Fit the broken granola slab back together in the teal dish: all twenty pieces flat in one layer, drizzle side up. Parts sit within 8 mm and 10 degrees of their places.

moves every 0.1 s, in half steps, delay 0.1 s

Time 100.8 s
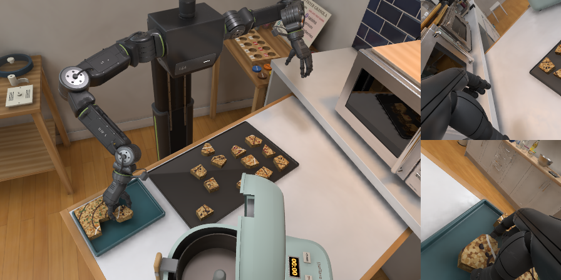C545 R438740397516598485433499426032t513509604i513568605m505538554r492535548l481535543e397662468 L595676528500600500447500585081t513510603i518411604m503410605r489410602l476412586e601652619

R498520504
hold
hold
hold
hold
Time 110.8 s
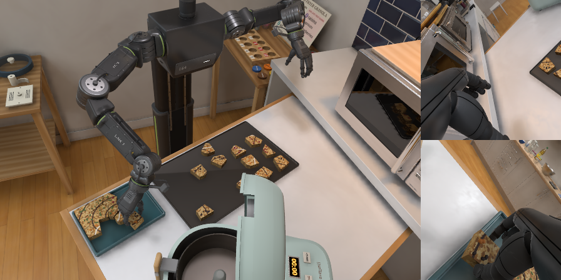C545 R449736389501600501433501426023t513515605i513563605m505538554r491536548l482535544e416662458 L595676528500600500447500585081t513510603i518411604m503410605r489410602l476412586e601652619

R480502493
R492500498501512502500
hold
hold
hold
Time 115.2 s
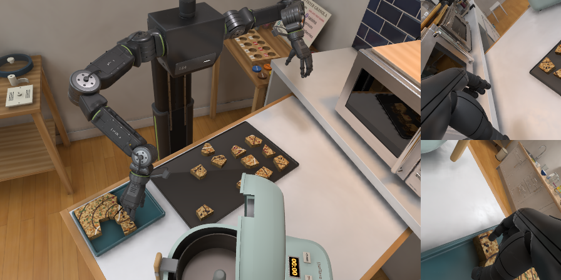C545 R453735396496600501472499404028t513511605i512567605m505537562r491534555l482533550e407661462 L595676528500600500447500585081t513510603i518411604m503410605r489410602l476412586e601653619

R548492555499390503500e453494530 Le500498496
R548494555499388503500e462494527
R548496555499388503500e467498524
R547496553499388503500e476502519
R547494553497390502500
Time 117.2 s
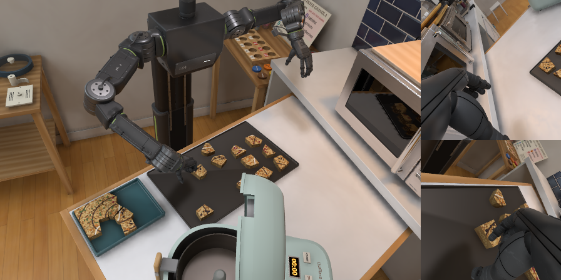C545 R491735437516599493538500593028t513511605i512567605m505537562r491534555l482533550e420665457 L595676528500600500447500585081t513510603i518411604m503410605r489410602l476412586e601652619

R547508549500390496500e629466478
R542506545500398496500e636444488 Le501500497
R537506539501410497500e633436499
R527504531499430498500e614442505
R519502521499448498500e588460509
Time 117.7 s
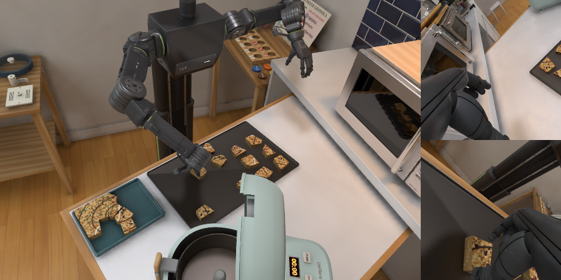C545 R499737445519598505474500597028t513511605i512567605m505537562r491534555l482533550e443658453 L595676528500600500447500585081t513510603i518411604m503410605r489410602l476412586e601653619

R510502513499468498500e553476508
R502502508500484500500e531490505
R499500503
hold
hold
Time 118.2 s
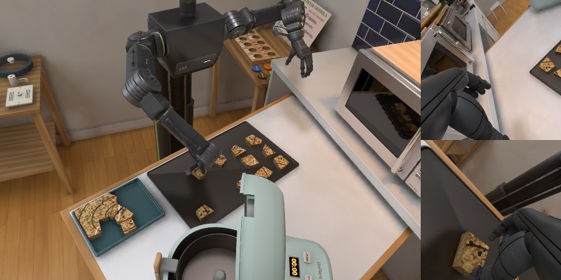C545 R502737448518598510452500588028t513511605i512567605m505537562r491534555l482533550e455653454 L595676528500600500447500585081t513510603i518411604m503410605r489410602l476412586e601653619

hold
R498504504t500498500i500503500
R498508504t500492500i500508500
R497512502i500508500
R497512502
R497512502t500498500
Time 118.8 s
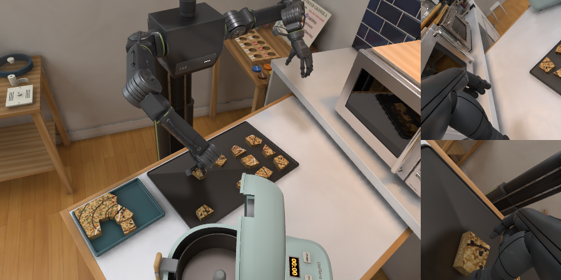C545 R502738448518598510452500588037t513505605i512574606m505537562r491534555l482533550e455653454 L595676528500600500447500585081t513510603i518411604m503410605r489410602l476412586e601653619

R497514502
R498522501e495530499
R498526501
R498522501
hold
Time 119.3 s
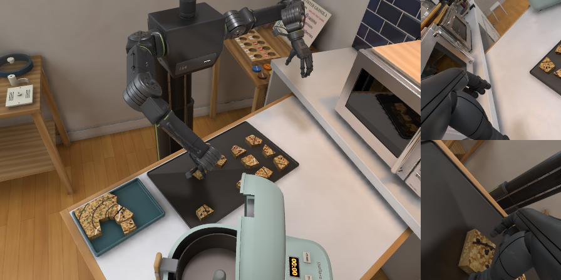C545 R502741448518598510452500588040t513503605i512575605m505537562r491534555l482533550e455657454 L595676528500600500447500585081t513510603i518411604m503410605r489410602l476412586e601653619

hold
hold
R497500502
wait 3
Rt500504500i500496500
hold
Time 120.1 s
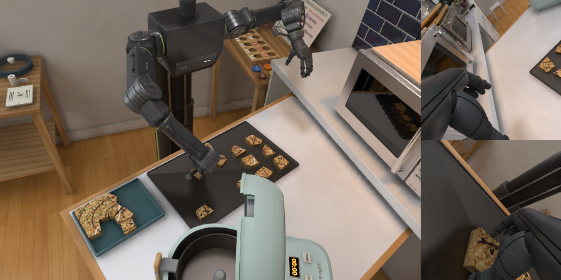C545 R502744448518598510452500588040t513503605i512575605m505537562r491534555l482533550e455659454 L595676528500600500447500585081t513510603i518411604m503410605r489410602l476412586e601653619

Ri500496500
Rt500503500i500496500
Rt500503500i500496500
Rt500503500i500495500
Rt501500500i500499500
Rt501505500i501494500m500500499r500500499l501500499
Rt500507500i501493500m500500497r500500497l501500498
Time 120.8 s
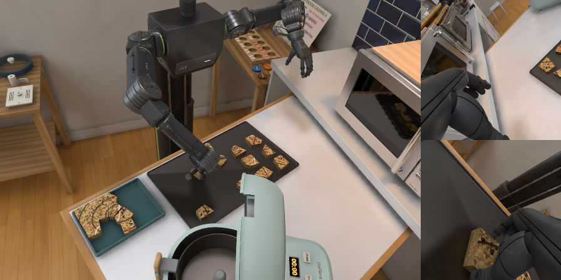C545 R502744448518598510452500588033t513507605i512569605m505537562r491534555l482533550e455659454 L595676528500600500447500585081t513510603i518411604m503410605r489410602l476412586e601653619

Rt500508499i501492499
R498488501t499508499m500500497l501500498
R498472501t500508499m500500497r500500498l500500498e503480501
R495456499500506500500r500500498e494464501
R489450493502516499500m500500497r500500498l500500498e479464500
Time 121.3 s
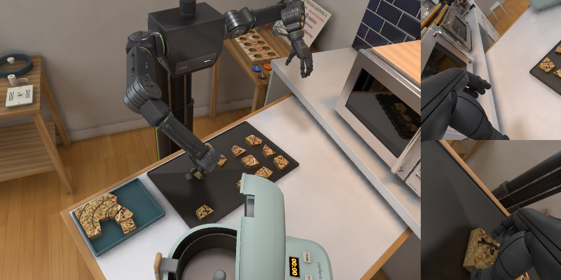C545 R502742448518598510452500588031t512509604i513568605m505537558r491534552l482533547e454658454 L595676528500600500447500585081t513510603i518411604m503410605r489410602l476412586e601653619

R479454484502532499500e452478498
R471468473502548499500m500500498r500501498l501501498e430504495
R460480463500566500500e406526494
R451490455500582500500e392526501
R445494449500594500500e379532508
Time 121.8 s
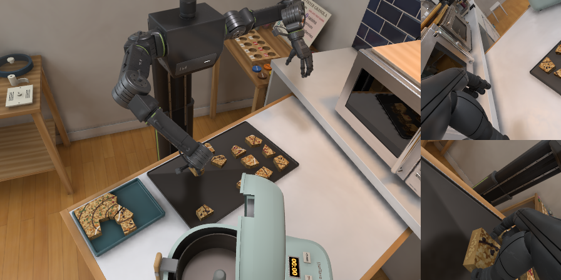C545 R500735445520598507469500595031t513509604i513568605m505537555r492534550l482534545e445654453 L595676528500600500447500585081t513510603i518411604m503410605r489410602l476412586e601653619

R444492447500600500500
R443494445500604500500e383526522
R443494445500604500500e389522528
R444496444499604498500e395522534
R444494444499602498500e407510535
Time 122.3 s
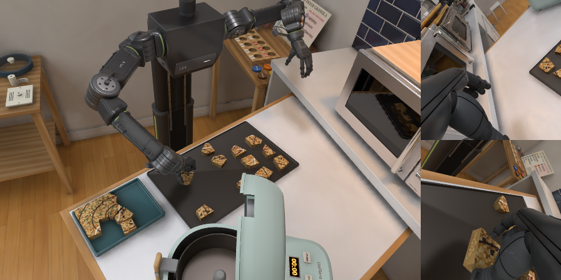C545 R489734435519598493533500594031t513509604i513568605m505537555r492534549l483534544e421659456 L595676528500600500447500585081t513510603i518411604m503410605r489410602l476412586e601653619

R444496444499602498500
R446496443499602498500
R447500445499602498500
R447500445499602498500
R447502445500604500500
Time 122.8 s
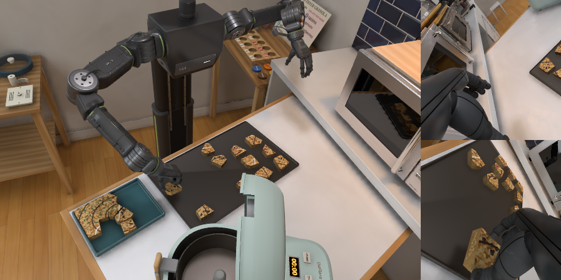C545 R477734421508598481590501544031t513509604i513568605m505537555r492534549l483534544e405660463 L595676528500600500447500585081t513510603i518411604m503410605r489410602l476412586e601653619

R446502443499604498500e460498526
R448502442499602498500e468502521
R449502444499602498500e477508516 Le502500496
R450502441499602498500e488506507
R450504441497602499500e498506501 Le502502496
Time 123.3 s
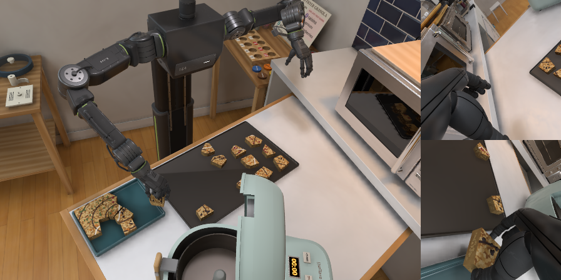C545 R466734410494598481597501475031t513509604i513568605m505537555r492534549l483534544e397660469 L595676528500600500447500585081t513510603i518411604m503410605r489410602l476412586e601653619

R451506443497598499500 Le497492499
R454504446497590502500
R462504455497576502500t502507500m500500499r500501499l499501500
R470504464497560502500
R480504477497542502500
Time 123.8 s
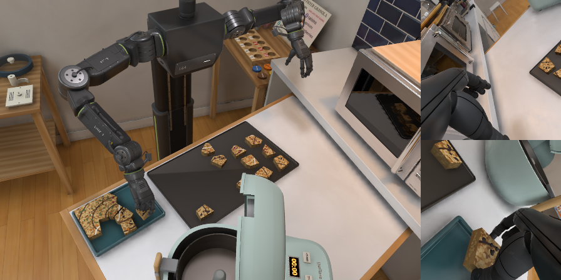C545 R457736399485598488563501422031t513509604i513568605m505537555r492534549l482534544e398661468 L595676528500600500447500585081t513510603i518411604m503410605r489410602l476412586e601653619

hold
R495500496
hold
Rt499507500
hold
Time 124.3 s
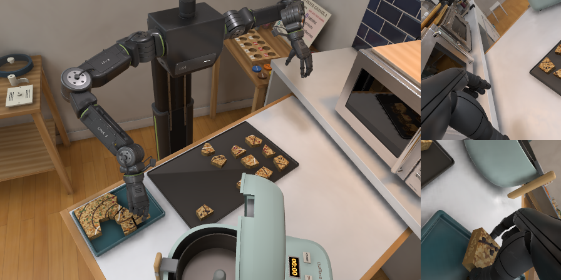C545 R454736396482598490547500412031t514509604i513568605m505537554r492535549l481535544e399662467 L595676528500600500447500585081t513510603i518411604m503410605r489410602l476412586e601653619

hold
hold
hold
R500498504
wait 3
R499500503498494501500
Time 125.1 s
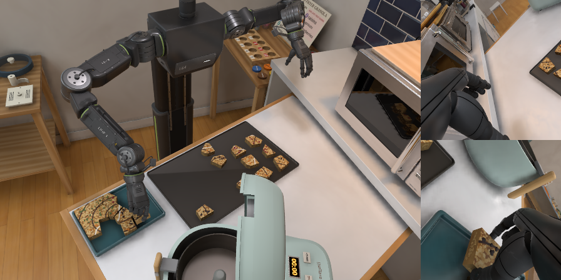C545 R454736396482598490547500412031t513509605i513568605m505537554r492535549l481535544e399662467 L595676528500600500447500585081t513510603i518411604m503410605r489410602l476412586e601652619

R500500504498488504500
R500502504498488504500
R500504504
R499516503
R498528501
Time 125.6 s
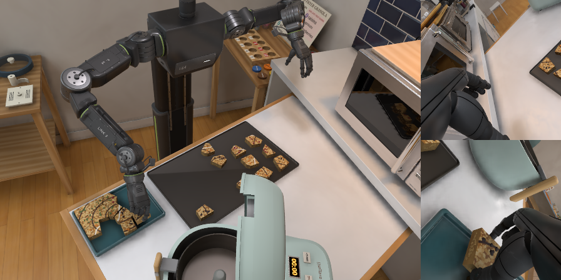C545 R454737396481597488552500414031t513509605i513568605m505537554r492535549l481535544e399662467 L595676528500600500447500585081t513510603i518411604m503410605r489410602l476412586e601652619

R496532498
R494528494
R494518494
hold
hold
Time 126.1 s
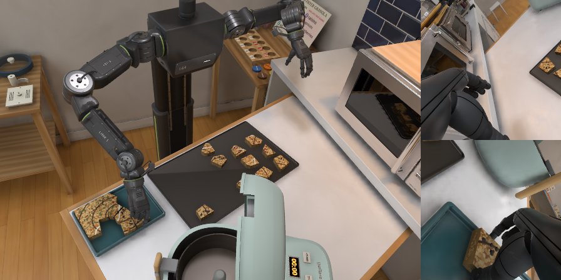C545 R454742396481597488552500415031t513509605i513568605m505537554r492535549l481535544e401664466 L595676528500600500447500585081t513510603i518411604m503410605r489410602l476412586e601652619

hold
Rt500506500i500495500
Rt500502500i500498500
Rt500499500i500501500
Ri500501500
Rt500498500i500502500
Rt500497500i500502500
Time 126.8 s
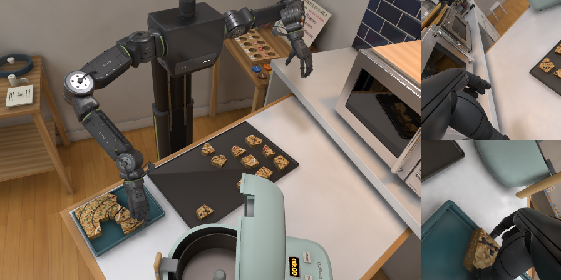C545 R453743395481597488552500415033t513507605i513569605m505537554r492535549l481535544e401664466 L595676528500600500447500585081t513510603i518411604m503410605r489410602l476412586e601652619

Ri500503500
Rt500499500i500503500m500500501r500500501l500500501
R498496501m500499504
R498486501m500500505r500500502l501498503
R502472503m500500505r500498503l501499503
R515460510500494500500m500500504r500498503
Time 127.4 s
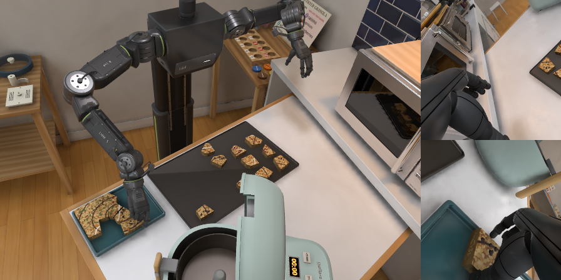C545 R453742395481597488552500415037t513505605i513573605m505536557r492535550l481534545e401664466 L595676528500600500447500585081t513510603i518411604m503410605r489410602l476412586e601652619

R533454520500490500500m500500503r500498503l500500502
R558462536500480500500m500500502r500500502
R583474547500474500500
R610484561500464500500r500500501l500500501
R629488571500460500500r500500501e542494473
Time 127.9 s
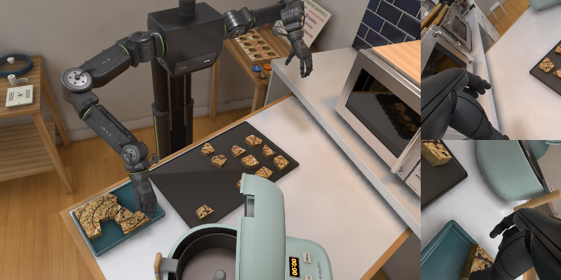C545 R461735399482597486559500420037t513505605i513573605m505536562r492533554l482533549e400662466 L595676528500600500447500585081t513510603i518411604m503410605r489410602l476412586e601652619

R641490580502456499500e555492468
R645492582502454499500r500501501l501499501e565490464
R646492584502452499500e574494464
R646494584501452497500e584496465
R646496584501452497500e591496466
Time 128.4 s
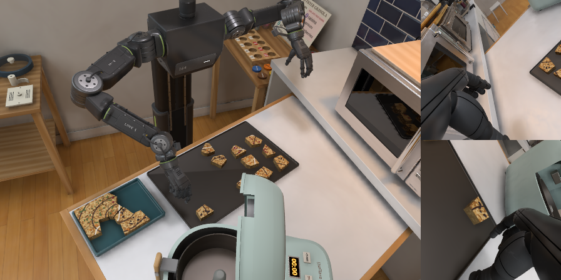C545 R488733413486597482580500440037t513505605i513573605m505536562r492534555l482533550e411661460 L595676528500600500447500585081t513510603i518411604m503410605r489410602l476412586e601653619

R648496583502452499500
R647498581502452499500
R648498583502452499500
R647500581502452499500e620500483
R645502582501454497500e627500491
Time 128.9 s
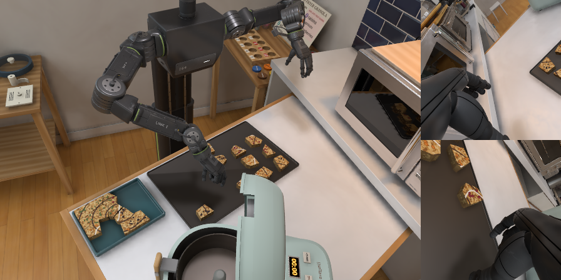C545 R518733429493598479595500470037t513505605i513573605m505536562r492534555l483533550e430660454 L595676528500600500447500585081t513510603i518411604m503410605r489410602l476412586e601653619

R645502582501454497500e632500500
R645504582501454497500e637502508
R646504579500452500500
R646506579499452498500
R646506579499452498500
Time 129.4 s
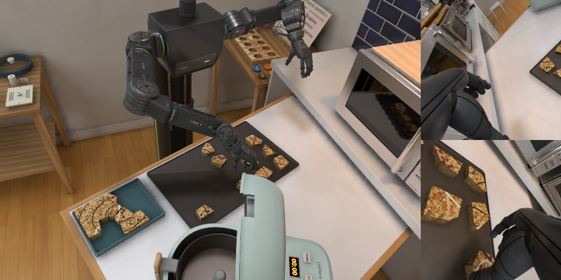C545 R548734445499598479600501501037t513505605i513573605m505536562r492534555l483533550e456660454 L595676528500600500447500585081t513510603i518411604m503410605r489410602l476412586e601653619

R644508580501454497500
R634508575501458497500
R617508566501462497500
R590508552501470497500
R566508538501478497500
